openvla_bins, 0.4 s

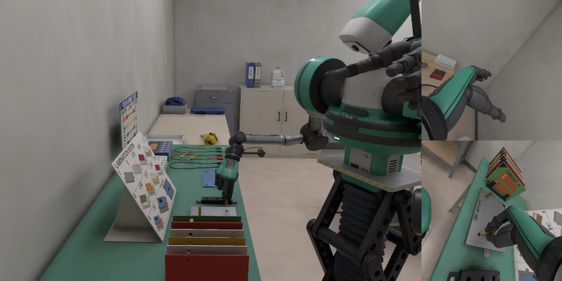R 61 208 1332, -17 96 24, -22 21 -95, 0, tips 15 38 124, 24 51 126, 6 55 125, -10 42 59, -22 40 54. L 205 -87 477, -93 33 -16, -23 -18 96, 96, tips 15 12 123, 21 -106 124, 4 -106 125, -13 -107 122, -28 -104 102. Base. Camera 623, 2 -96 -26

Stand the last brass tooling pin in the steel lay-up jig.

128 129 127 128 128 128 0 128 128 128 128 128 128 128 127 127 128 128 127 128 128 127 128 128 128 128 128 128 255 128 128 128 128 128 128 128 128 128 128 128 128 128 128 128 128 128 128
